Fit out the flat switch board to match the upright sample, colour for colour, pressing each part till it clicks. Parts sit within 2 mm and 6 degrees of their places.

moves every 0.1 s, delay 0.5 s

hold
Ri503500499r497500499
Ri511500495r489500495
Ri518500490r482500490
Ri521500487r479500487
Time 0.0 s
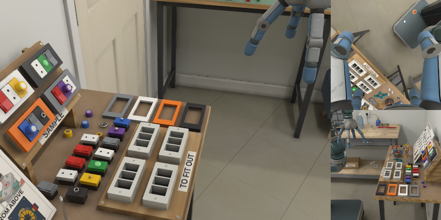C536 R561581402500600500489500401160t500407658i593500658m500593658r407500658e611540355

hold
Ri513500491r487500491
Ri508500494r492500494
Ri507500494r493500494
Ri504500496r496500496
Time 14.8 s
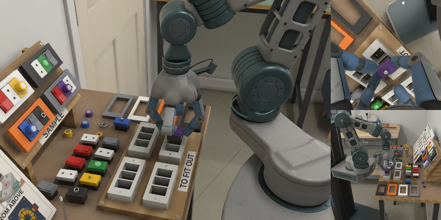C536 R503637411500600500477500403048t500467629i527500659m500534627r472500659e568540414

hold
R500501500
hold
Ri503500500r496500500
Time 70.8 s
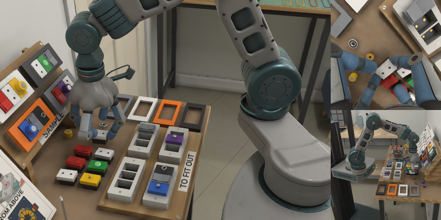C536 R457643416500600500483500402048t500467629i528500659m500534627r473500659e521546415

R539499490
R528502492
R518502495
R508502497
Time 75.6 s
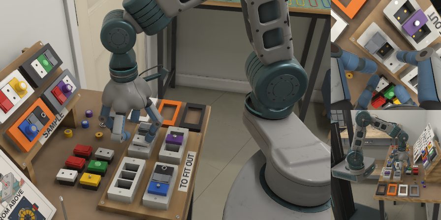C536 R477641410504600499478500402048t500467629i542500658m500534627r468500657e536541415

R498508500
R500514500
R501517500
R502515500
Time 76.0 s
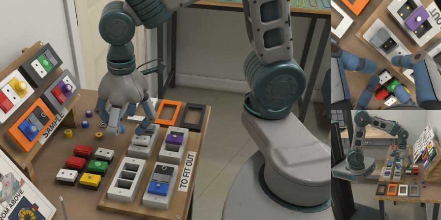C536 R474637411501600500477500403048t500467629i527500656m500534627r468500657e538540415

R500515500
R498513501
hold
hold
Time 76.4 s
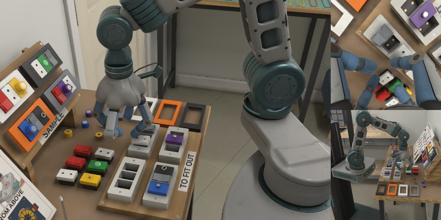C536 R472640411500600500478500403048t500467629i524500655m500534627r468500657e536541415

R497497501
R498484501
R506484499
R514491497
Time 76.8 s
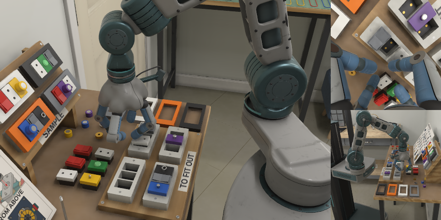C536 R474642411501600500478500403048t500467629i519500649m500534627r468500657e535541415

R513500497
R508503498
R504508499
R502514500
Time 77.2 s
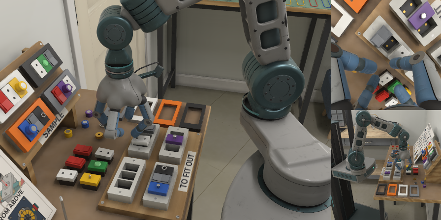C536 R473638411500600500478500403048t500467629i524500654m500534627r468500657e537540415

R501518500
R502519500e493504500
R500515500e496506501
R498513501
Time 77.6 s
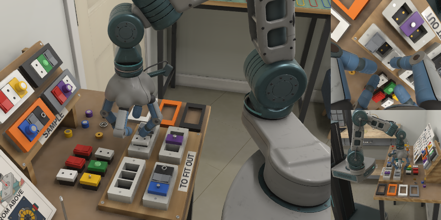C536 R478638410500600500478500403048t500467629i524500655m500534627r468500657e542539415

hold
hold
hold
R496503501
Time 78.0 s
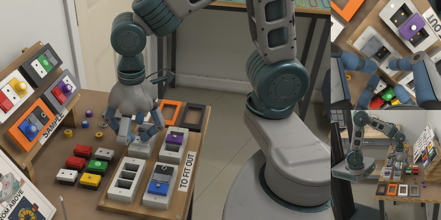C536 R479642409501600500478500403048t500467629i520500650m500534627r468500657e540540415

R496496501
R494496498500500500500
R493498495500500497500
R488499492499500493500
R485500490497500489500
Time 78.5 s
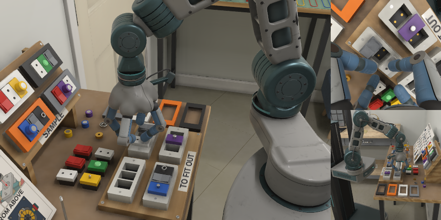C536 R480642409501600500478500403048t500467629i519500649m500534627r468500657e540541415

R483501489496500486500
R482502488496500485500
R484502490497500487500
R487502492498500489500
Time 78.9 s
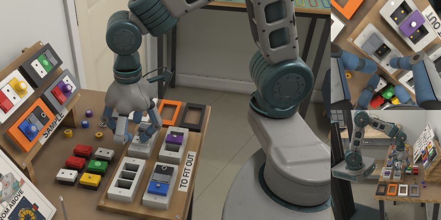C536 R477641409503600500477500403048t500467629i524500654m500534627r468500657e538541415

R490501493498500492500
R492501494
R496500497499500498500
hold
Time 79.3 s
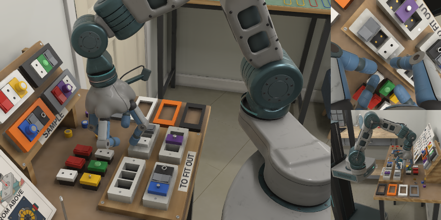C536 R471641404521598495477500403048t500467629i524500655m500534627r468500657e521545413

R500500500500500500500
R500501500
hold
hold
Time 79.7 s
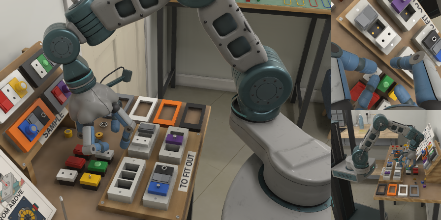C536 R467641401533594493477500403048t500467629i524500655m500534627r468500657e510549412

Ri505500502
Ri507500503
Ri507500502
Ri505500501
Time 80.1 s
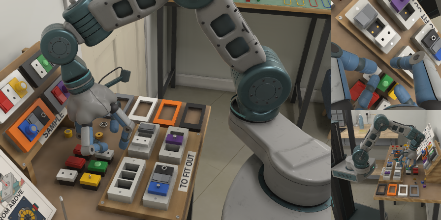C536 R467641401533594493478500403048t500467629i524500655m500534627r468500657e509550412

hold
hold
hold
hold
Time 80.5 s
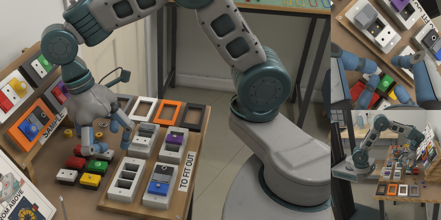C536 R467641401533594492478500403048t500467629i529500657m500534627r468500657e509550412

hold
R500504500
R500507500
R501507500
R501504501
R501503507r498500501
R501503514r495500502
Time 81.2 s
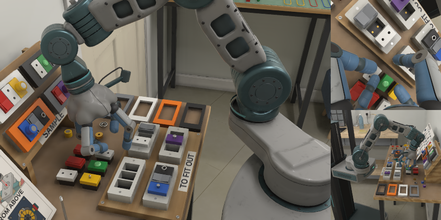C536 R467642401533594492478500403048t500467629i532500657m500534627r468500657e509550412

R502502518r492500503
R502501517r488500504
R501496511r486500504
R500492505r484500504
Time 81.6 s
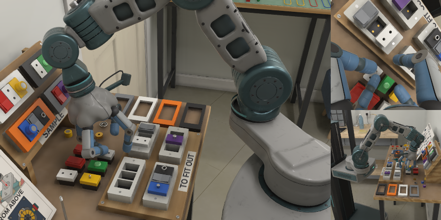C536 R467644401533594493478500402048t500467629i532500657m500534627r470500656e509550412

R498493502501501503500r486500503
R495497502502501507500r496500500
R493500503503502512500r507500498
R491502504504503515500r511500497
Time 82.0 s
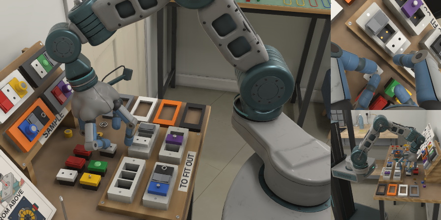C536 R467643407533594492478500403048t500467629i532500657m500534627r470500657e510551415

R491501504505503516500r510500498
R493501503504502515500
R494501503503501512500
R494500503502501508500
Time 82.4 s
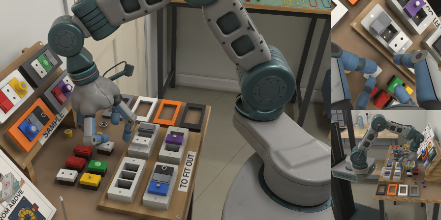C536 R466641408527596494476500403048t500467629i532500657m500534627r456500660e513549415

R496500502502501504500
hold
hold
hold
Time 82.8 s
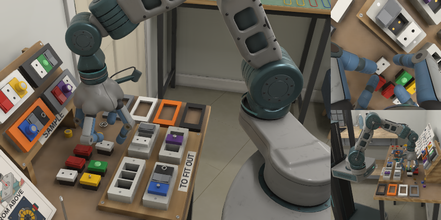C536 R462642410505600498473500404048t500467629i532500657m500534627r466500658e522546414

R499504501
R498507502
R498510502
R499511501
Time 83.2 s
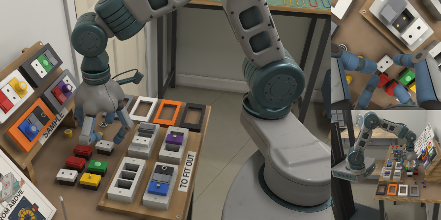C536 R460642411500600501472501404048t500467629i532500657m500534627r467500658e524545414

R500511501
R500510500
R500506500
hold
hold
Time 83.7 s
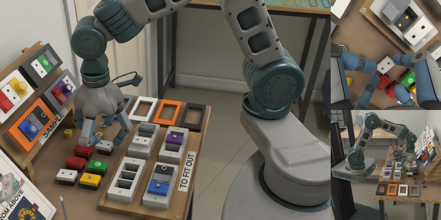C536 R460645411500600501472501404048t500467629i532500657m500534627r467500658e523546414

Ri497500501r503500501
hold
hold
Ri497500501r503500500
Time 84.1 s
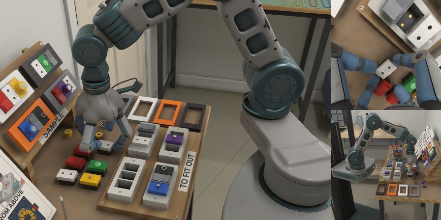C536 R459649411500600501472501404048t500467629i532500657m500534627r467500658e521547414

Rr504500500
Ri497500500r504500500
Ri496500499r504500499
Ri495500499r505500499
Rr506500498
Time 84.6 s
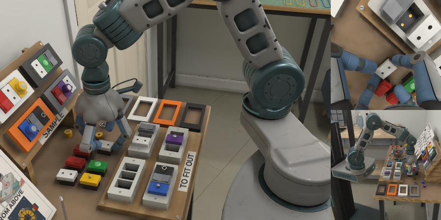C536 R459649411500600501472501404048t500467629i529500658m500534627r470500659e521547414

hold
Ri495500499r507500498
Ri494500498
hold
R500496500
R500489500
R502479497
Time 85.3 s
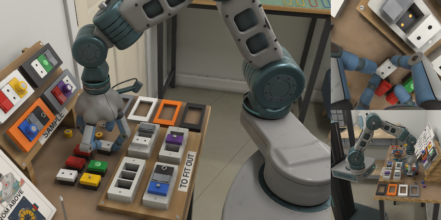C536 R459649411500600501472501404048t500467629i528500659m500534627r473500659e521547414

R505469492500499500500
R510469482500498500500
R517478469500498500500
R523489460500497500500
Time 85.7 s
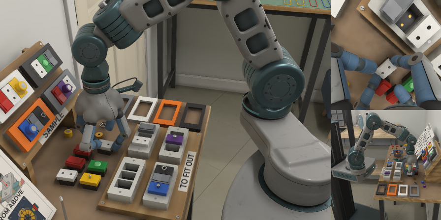C536 R459648411500600501472501404048t500467629i528500659m500534627r473500659e521547414

R525496456
R523499459500498499500
R520500465500498499500
R515501473
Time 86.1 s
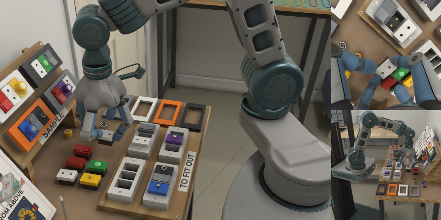C536 R462636406500600501473500404048t500467629i528500659m500534627r473500659e528543413

R510502482
R506502490
R502501496
hold
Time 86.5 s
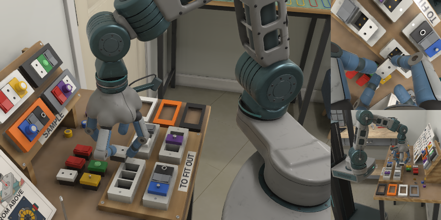C536 R472635389500600501477501403048t500467629i528500659m500534627r473500659e535540409

hold
R500505500499500499500
R500509500
R500510500
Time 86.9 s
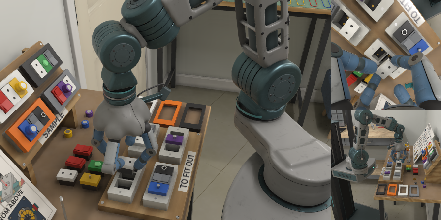C536 R476635382500600501477501403048t500467629i528500659m500534627r473500659e536539408

R500510501
R500511501
R500511500
R500507500
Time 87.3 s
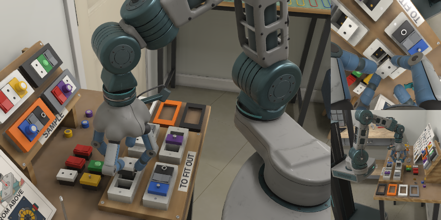C536 R476637382501600500477500403048t500467629i528500659m500534627r473500659e536539407

hold
hold
hold
R500501500i503500499r497500500
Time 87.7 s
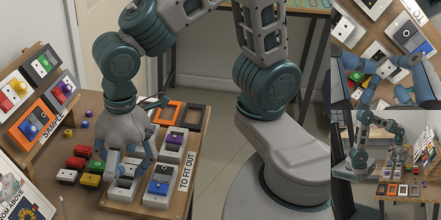C536 R476641382501600500477500403048t500467629i528500659m500534627r473500659e534540407

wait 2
Ri504500500r497500500
Ri503500500
Ri502500500r497500499
Rr497500499
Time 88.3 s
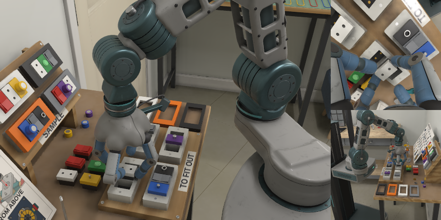C536 R476642382501600500477500403048t500467629i528500659m500534627r473500659e533540406

Rr498500499
Rr500500499
hold
hold
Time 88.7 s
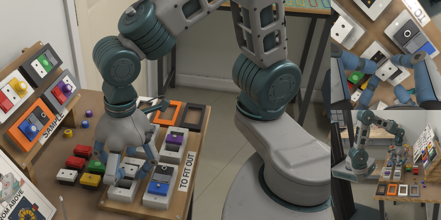C536 R476642382501600500477500403048t500467629i532500658m500534627r469500659e533540406

R500489500
R498481500
R489485503
R480494505
R480500505500500500500e488506499
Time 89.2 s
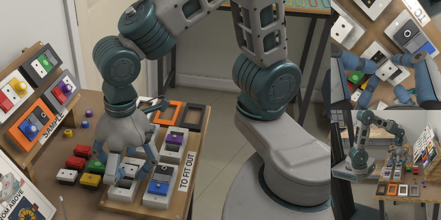C536 R476642382501600500477500403048t500467629i533500658m500534627r468500658e533540406

R487503503
R495508501
R498514500
R500517500i501500500
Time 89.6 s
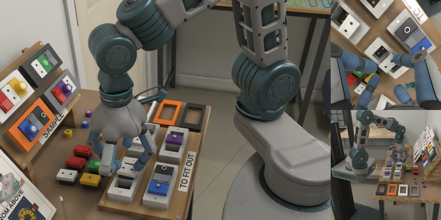C536 R473637383500600500477500403048t500467629i533500658m500534627r468500657e534540407

R501516500500500501500i502500500
R501512500i503500501
Ri506500503
R499510500i503500503
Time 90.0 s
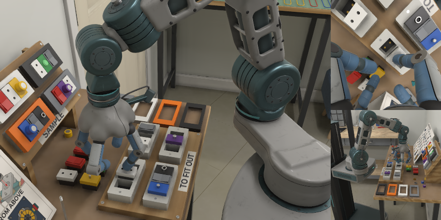C536 R468639384501600500477500403048t500467629i532500658m500534627r468500657e529542406

Ri500500503
Ri498500503
R498505500i496500502
R498497500i495500502
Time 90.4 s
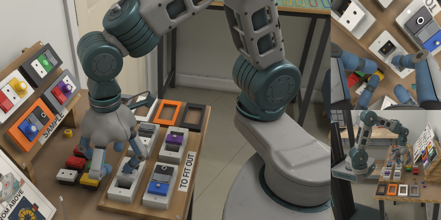C536 R469641384501600500478500403048t500467629i530500654m500534627r468500657e528542406

R496493502i496500502
R496491505i502500503
R492495513i506500502
R486502521i507500501
R482507527
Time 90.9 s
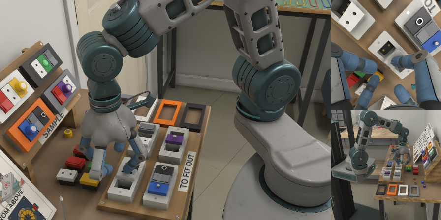C536 R470641384502600500478500403048t500467629i528500655m500534627r468500657e528542406

R481508529
R481508529
R481508527
R484506523
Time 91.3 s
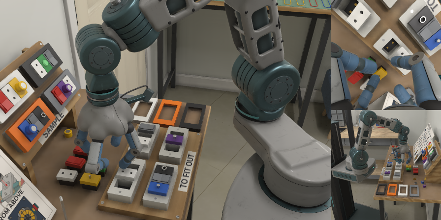C536 R467638386500600500478500403048t500467629i528500658m500534627r468500657e529542407

R489505517
R494503510
R497501504
hold
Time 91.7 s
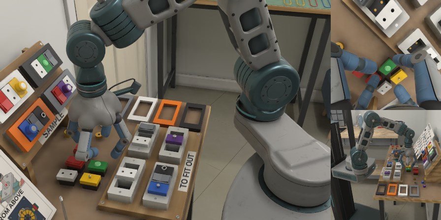C536 R459641398500600500477500403048t500467629i532500658m500534627r468500657e523544409

hold
hold
hold
R500504500
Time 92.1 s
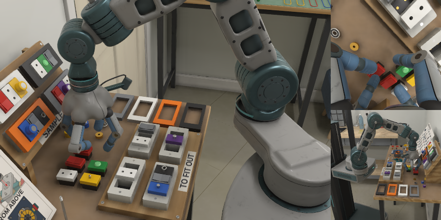C536 R454644405500600500477500403048t500467629i532500658m500534627r468500657e519546411

R499507500
R499506500
R501503499
R508503498r498500501
R515502496r497500501
R518502496r498500502
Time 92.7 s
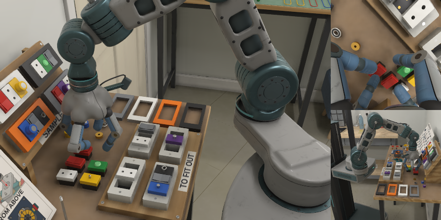C536 R454644405500600500477500403048t500467629i532500658m500534627r468500657e518547411

R516500496
R510496498r500500501
R503492499r502500500
R492493502r503500499
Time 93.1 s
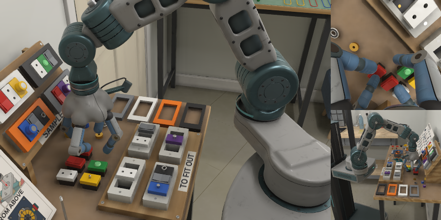C536 R455646405499600500477500403048t500467629i532500658m500534627r468500657e519547411

R483497504500499499500r502500499
R480500505r501500499e485508501
R483501504500499500500e486508501
R491500502e493506501
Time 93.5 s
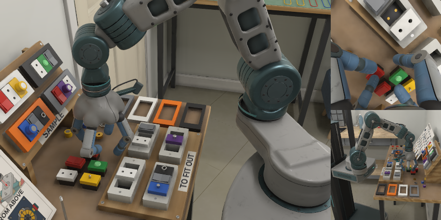C536 R461645404499600500477500403048t500467629i533500658m500534627r465500659e524545411

R496500501e498501500
Re501500500
hold
hold
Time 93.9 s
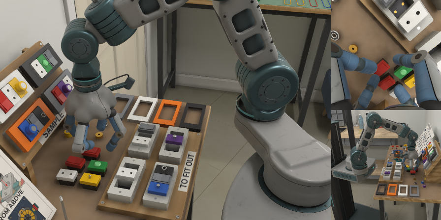C536 R455643405501600500478500402048t500467629i533500658m500534627r468500658e520546411

R498503500500501500500
R497507500500502500500
R497509500500502500500
R499509500
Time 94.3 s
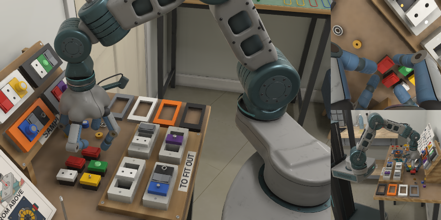C536 R453643406500600500479500402048t500467629i533500658m500534627r468500658e518547412

R500509500
R500508500
R500505500
hold
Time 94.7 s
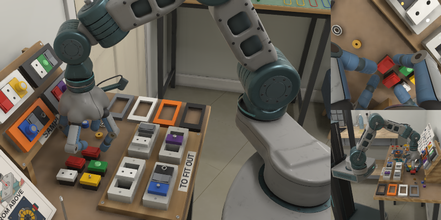C536 R452645406500600500477500403048t500467629i533500658m500534627r468500658e517548411

hold
hold
Ri497500501r503500501
hold
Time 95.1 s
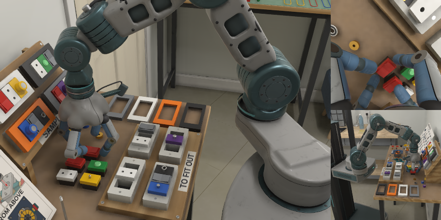C536 R452648406500600500477500403048t500467629i533500658m500534627r468500658e515549411

hold
Ri496500500r503500500
Ri496500499r504500500
Ri495500499
Ri495500499r504500500
Rr504500499
